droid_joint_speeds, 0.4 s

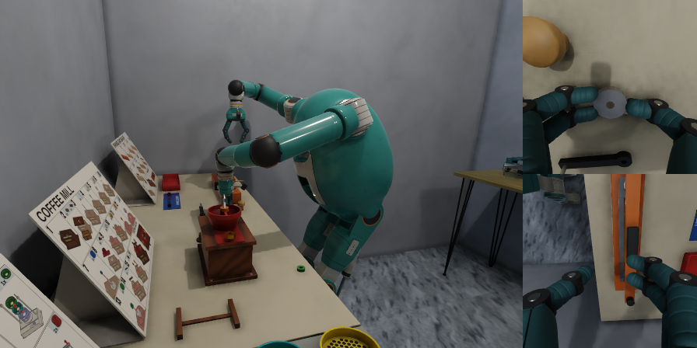R joints 93 101 -56 135 110 -90 59, 343 -293 255, 1 0 -100, 100 1 1, 38, tips 0 -28 145, 12 27 146, -12 27 146. L joints 89 32 -80 94 -106 77 156, 440 -5 0, -1 -5 -100, 27 96 -5, 27, tips 0 25 129, 12 -20 131, -12 -20 131. Torso joints 428. Base. Camera 633 1115 442, -28 -93 -24, -96 28 2

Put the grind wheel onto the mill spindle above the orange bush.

[0.00, 0.00, 0.00, 0.00, 0.00, 0.00, 0.00, 0.70, 0.000, 0.000, 0.000, 0.000, 0.000, 0.000, 0.000, 0.000, 0.000, 0.06, 0.08, 0.06, 0.11, 0.06, 0.08, 0.06, 0.91, 0.000, -0.009, -0.008, 0.000, 0.005, -0.005, 0.000, 0.006, -0.005, 0.000, 0.000, 0.000, 0.000]
